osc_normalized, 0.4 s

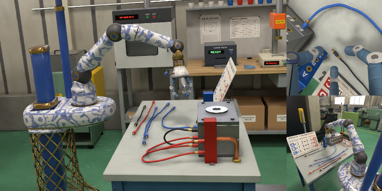R 612 -167 1013, 7 -21 -98, -15 97 -21, 47, tips 0 -32 146, 27 16 147, -27 16 146. Base. Camera 492 -2077 1525, -4 97 -26, 100 3 -6

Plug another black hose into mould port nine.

[0.023, 0.187, 0.000, 0.030, 0.056, -0.150, 0.33, 0.000, 0.000, 0.000, 0.000, 0.000, 0.000, 0.000, 0.000, 0.000, 0.000, 0.000, 0.000]
